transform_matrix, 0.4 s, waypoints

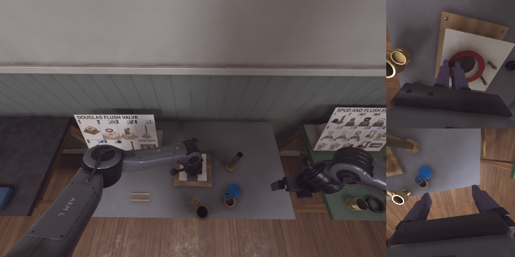R 311 -379 288, 0 0 -100, -1 -100 0, 94. L 397 3 111, -1 0 -100, 100 0 -1, 13. Base. Head 0 62. Camera 224 0 961, 47 0 -88, 0 -100 0
right matrix: 1.000 -0.015 0.001 0.311 -0.015 -1.000 0.000 -0.379 0.001 0.000 -1.000 0.288; gripper: 0.094
left matrix: 0.002 1.000 -0.007 0.397 1.000 -0.002 0.005 0.003 0.005 -0.007 -1.000 0.111; gripper: 0.013
base: 0.000 0.000 0.000
head: -0.002 1.083

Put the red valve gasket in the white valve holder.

right matrix: 1.000 -0.015 0.001 0.310 -0.015 -1.000 0.002 -0.378 0.001 -0.002 -1.000 0.288
left matrix: 0.003 1.000 -0.002 0.399 1.000 -0.003 0.003 0.000 0.003 -0.002 -1.000 0.105; gripper: 0.000
